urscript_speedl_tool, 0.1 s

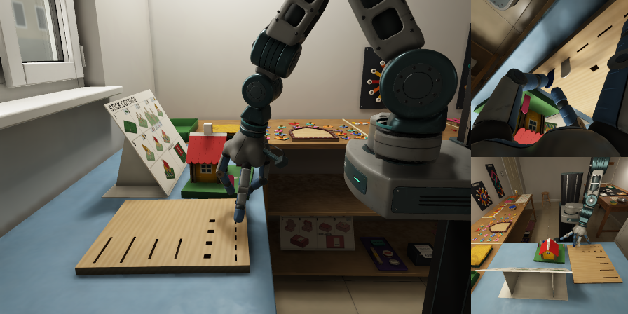R 3 315 768, -20 95 22, -98 -20 -2, 13, tips 0 -16 157, 124 0 138, 0 16 157, -124 0 138. Base. Camera 382, 0 29 96, 100 1 0

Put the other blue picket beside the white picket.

speedl(in_tool([0.003, 0.000, 0.007, 0.00, 0.00, 0.00]), a=5)
rq_move(234)
set_thumb([0.000, 0.000, 0.000])
set_index([0.000, 0.000, 0.000])
set_middle([0.000, 0.000, 0.000])
set_ring([0.000, 0.000, 0.000])
set_base([0.000, 0.000, 0.00])
